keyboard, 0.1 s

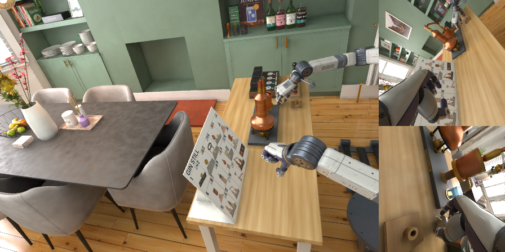R 374 873 1313, -13 94 32, -93 0 -37, 20, tips 15 23 124, 15 72 126, 7 45 68, -9 40 60, -21 40 55. L 153 688 634, -33 94 11, 10 15 -98, 16, tips 17 -25 106, 17 -68 107, 6 -43 74, -10 -40 66, -21 -39 60. Base. Camera 899, -13 58 81, 98 21 0

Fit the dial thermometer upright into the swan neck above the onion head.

R> d1 r11 s1 z11 middle 0 -1 2 ring 0 -1 1
